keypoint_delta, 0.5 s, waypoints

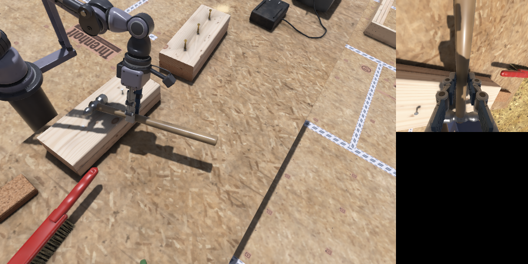R -120 588 416, -13 92 -36, -24 -38 -89, 22. Camera 707, 9 85 53, 99 -11 0

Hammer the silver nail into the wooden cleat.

R482511442522501570528533607
